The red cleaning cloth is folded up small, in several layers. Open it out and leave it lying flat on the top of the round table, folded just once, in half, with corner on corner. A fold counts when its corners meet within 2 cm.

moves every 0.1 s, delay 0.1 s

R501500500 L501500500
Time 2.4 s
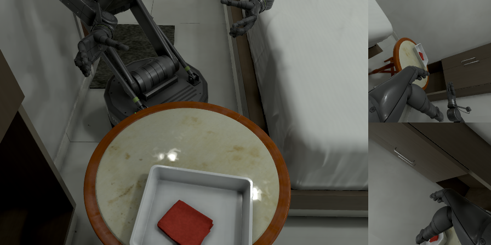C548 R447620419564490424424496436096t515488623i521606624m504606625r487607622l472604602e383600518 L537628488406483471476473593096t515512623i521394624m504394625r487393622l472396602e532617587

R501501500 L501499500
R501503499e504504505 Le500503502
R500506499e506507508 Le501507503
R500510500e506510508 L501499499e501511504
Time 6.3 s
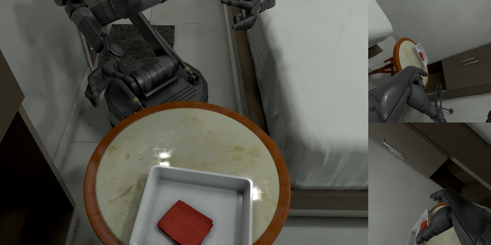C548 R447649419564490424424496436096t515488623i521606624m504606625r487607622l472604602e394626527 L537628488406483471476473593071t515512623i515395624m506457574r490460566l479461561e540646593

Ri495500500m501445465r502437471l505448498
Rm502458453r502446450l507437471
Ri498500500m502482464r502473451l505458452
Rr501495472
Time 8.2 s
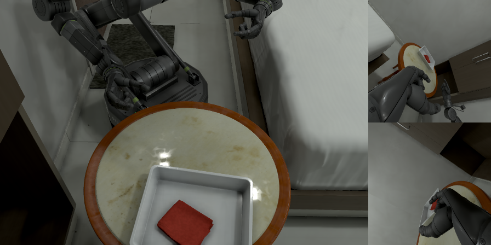C548 R469651411589489456457506410037t515511624i516581625m506544574r490540566l479539560e384630501 L540633475405502469470474592037t515492625i515423626m506457574r490460566l478461560e549646582

R530502485504482501500t500511500i500488500 L505506481502499492500t500491500i500512500
R530502485505482502500t500509500i500491500 L505506482502499492500t500491500i500506500
R530502485505483504500t500508500i500496500 L505506482501499492500t500491500i500506500
R530501484505483506500t500499500 L505506482501499491500t500489500
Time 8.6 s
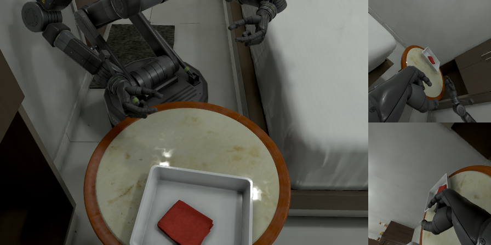C548 R480652406597492477478511403020t515522624i516570625m506544574r490540567l479539560e383630487 L542636468406512469467475591022t515482625i515432626m506457574r490460566l478461560e552646577

R529501483505484508500t500504499i500493499m500500499r500501498l500501498 L504506482502499491500t500499499i500504499
R528501482505485510500t500502500i499499500m500500501r500500499l500501500 L505505482502499492500t500494498i500508498m500500499r500500499l501499499
R528501481505486512500t500505499i500497499m500500499l500500499 L505506482502500492500t500495500i499500500m500500501r500499500
R526500479505487513500t500500501i500502500m500500501r500500501l500500501 L505506482502500492500t500494499i500503499m500499500
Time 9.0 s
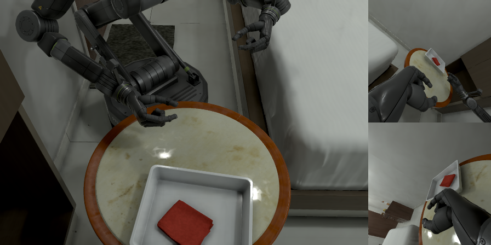C548 R494654399600507502500517402015t515526624i515567625m506544574r490540565l479539559e386630468 L545640459409525468463477590011t515474624i516439625m506457574r490460565l479461559e556645569

R524500477504490514500t500502500i500498500 L504506482502499492500t500492498i501506498m500500498r500499498l500500498
R521501476504492516500t500507499i500493499m500500498r500501498l500500498 L504505483502499492500t500501500i500498500m500499500r500500501l500501501
R518501474504495517500t500501500i499501501m499500500r500500501l501500500 L504505483501499491500t499501501m500500501
R516500471503498519500t500498500m500500501r500500501 L504505483501499491500t500503502l500500501
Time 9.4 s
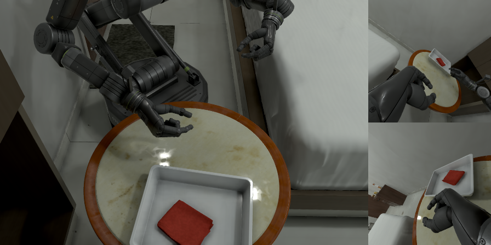C548 R503655389595527515508524403008t515530624i515563624m506544573r490541565l479539558e399637461 L547643452412537469460479589009t515471624i516438625m506456574r490460566l479461560e559644562

R513501469502501519500m500500501l500500501e532505471 L504505482502499492500
R510500468502503519500i500502500e531502472 L504505482502499492500
R507500468501505518500 L504506482502499491500
R506500468500507517500 L503506483501500492500
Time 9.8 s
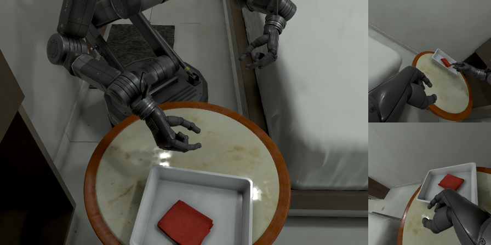C548 R507657375585551513498528404015t515526624i515567625m506544574r490540566l478539560e412638449 L548646444418548469456482588010t515472625i515436625m506456574r490460566l479461559e561642554

R503500468499510516500 L504505483501500492500
R501499468498511515500 L504505483502499492500
R499499468497512514500 L504505482502499491500
R498500469496513513500 L504506482501499491500
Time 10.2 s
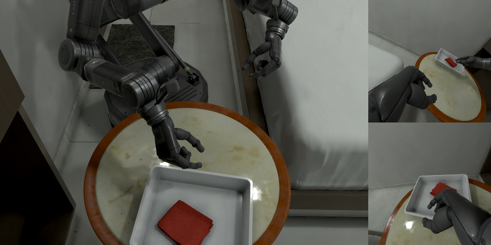C548 R507658360573568500478524405015t515526624i515567625m506544574r490540566l478539560e423636440 L550649436424558470454485587010t515472625i515436625m506456574r490459566l479461559e562640547

R497500470496514512500 L504505482501499492500
R496500471496515511500 L503505483502499492500
R495500473495516510500 L504505483502499492500e506491483
R494501474495516509500 L503506483502499492500e510488485
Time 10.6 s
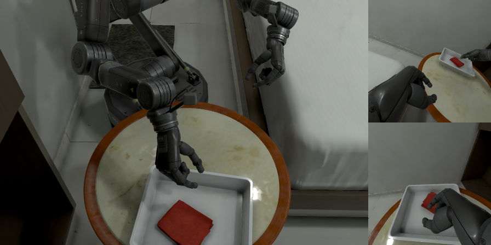C548 R506659349562577484458515410015t515526624i515567625m506544574r490540566l478539560e432635436 L552652429431566471452488587010t515472625i515436625m506456574r490459566l479461559e562638542

R495504475495516509500 L505506482501499491500e508488484
R498507476495515508500 L504505482501499491500
R502515478496510505500 L503505483501500492500
R506521479 L503505483502500492500
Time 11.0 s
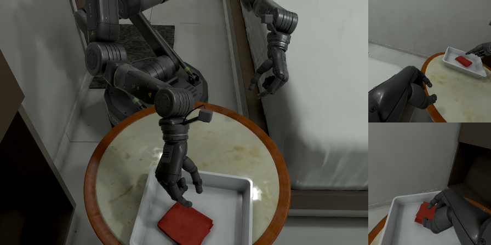C548 R504662337547582467439503421015t515526624i515567625m506544574r490540566l478539560e443633433 L554655422439574472450492586010t515472625i515436625m506456574r490459566l479461559e565634535

R509527480 L504506482502499492500
R511527482 L503505483501499492500
R508518490 L502503490
R503506497 L501500497500500498500
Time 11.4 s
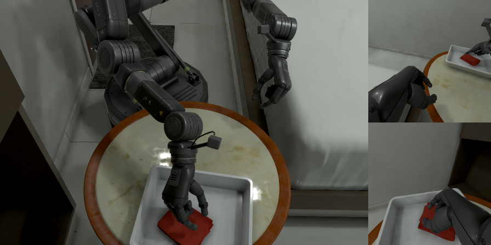C548 R508674329546582466438502422015t515526624i515567625m506544574r490540566l478539560e455628429 L556659414448581474449495586010t515472625i515436625m506456574r490459566l479461559e564631526

hold
L499498502
hold
hold
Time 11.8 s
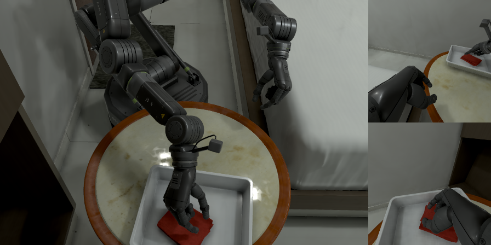C548 R508674329546582465438502422015t515526624i515567625m506544574r490540566l478539560e455628429 L556659414448581474449495586010t515472625i515436625m506456574r490459566l479461559e563631526

R500498502
R500497503 L500498502
hold
hold
hold
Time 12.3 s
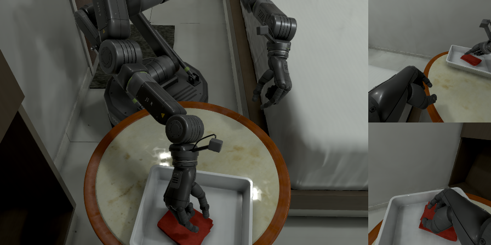C548 R508674329546582465438502422015t515526624i515567625m506544574r490540566l478539560e454628430 L556658414448581474449495586010t515472625i515436625m506456574r490459566l479461559e564631526

R500507501
R500516502500501500500
R500518503
R500513502
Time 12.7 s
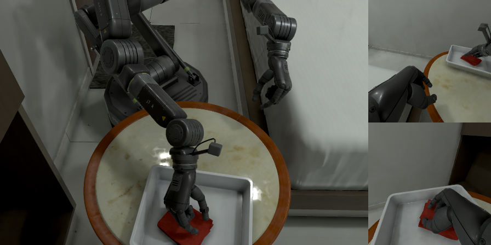C548 R508679329546582465437502422015t515526624i515567625m506544574r490540566l478539560e456628430 L556659414448581474449495586010t515472625i515436625m506456574r490459566l479461559e564631526

R500510501
R500508501
R500504501
hold
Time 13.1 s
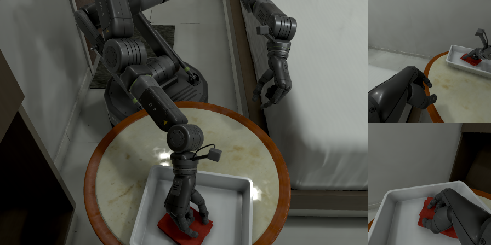C548 R508683329546582465437502422014t515526624i516566625m506544574r490540566l478539560e458627430 L556658414448581474449495586010t515472625i515436625m506456574r490459566l479461559e564631526

Ri499502500
hold
hold
R500502502i499503501
R500503502t500500501
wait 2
Ri499504501
hold
Rt499504500i499500501
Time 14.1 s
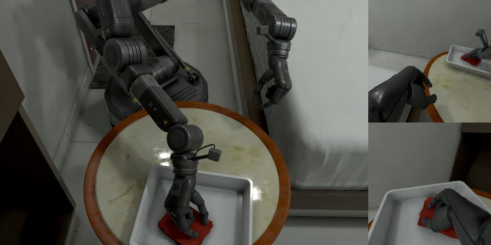C548 R508683329546581464437501422014t515526625i515567625m506544574r490540566l478539560e458627430 L556658414448581474449495586010t515472625i515436625m506456574r490459566l479461559e564631526

Rt500507499i500496500
Ri500495500
Rt500506500i500494500
Ri500494500
Rt499504500i500494500
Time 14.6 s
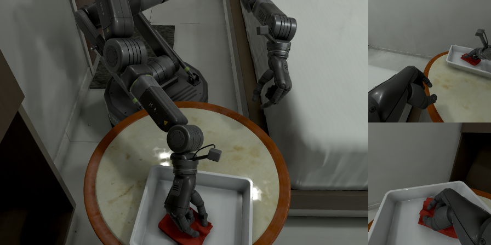C548 R508683329546581464437501422006t516533625i516562626m506543574r490540566l478539560e458627430 L556658414448581474449495586010t515472625i515436625m506456574r490459566l479461559e564631526

Rt499506499i500493499
Rt500507499i500498499
hold
Rt500506499
